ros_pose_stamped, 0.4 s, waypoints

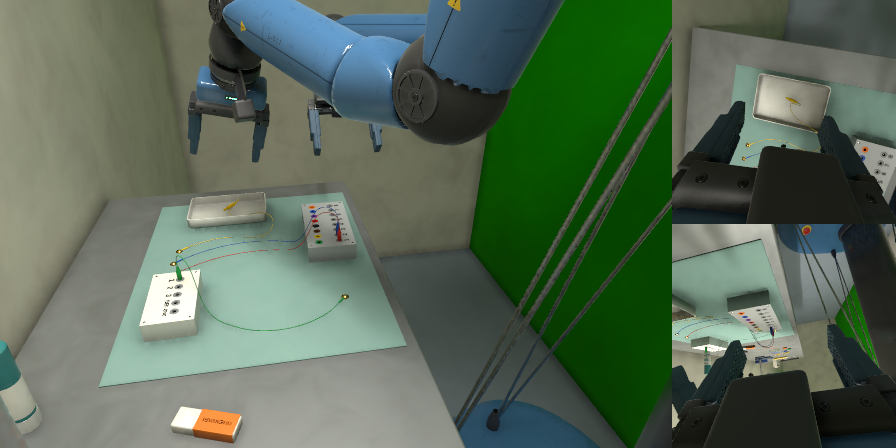R 466 -60 107, -48 53 -69, -74 -67 0, 94. L 592 100 126, 38 -8 -92, -69 -69 -23, 84. Base. Camera 54 569 374, 50 -72 -49, -82 -57 -1
right_pose: {position: {x: 0.4660, y: -0.0603, z: 0.1068}, orientation: {x: -0.841, y: 0.374, z: 0.357, w: 0.159}}
right_gripper: {position: 0.0936}
left_pose: {position: {x: 0.5922, y: 0.0997, z: 0.1259}, orientation: {x: -0.897, y: 0.393, z: -0.197, w: 0.039}}
left_gripper: {position: 0.0844}
base: {forward: 0.0000, left: 0.0000, turn_left: 0.000}

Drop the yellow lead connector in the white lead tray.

right_pose: {position: {x: 0.4659, y: -0.0603, z: 0.1068}, orientation: {x: -0.841, y: 0.374, z: 0.357, w: 0.159}}
left_pose: {position: {x: 0.5926, y: 0.0996, z: 0.1262}, orientation: {x: -0.897, y: 0.393, z: -0.196, w: 0.039}}
left_gripper: {position: 0.0939}
base: {forward: 0.0001, left: -0.0001, turn_left: 0.000}
